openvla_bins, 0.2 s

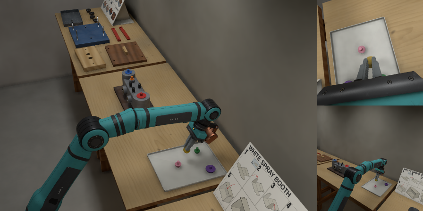R 138 201 1882, -44 81 39, -32 -55 77, 11. Camera 2167, 0 -81 -58

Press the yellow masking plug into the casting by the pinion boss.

97 113 143 130 132 122 1
